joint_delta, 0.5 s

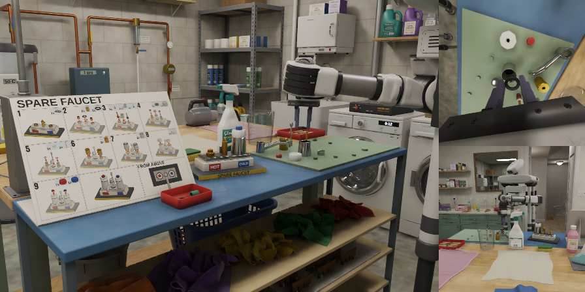R joints -62 95 82 113 82 96 1, 686 36 984, 0 0 -100, 81 59 0, 31. Torso joints 650. Base. Camera -339 1082 1208, 82 -54 -21, -55 -84 1

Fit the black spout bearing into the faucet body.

R374504476445496530676469 B500500500
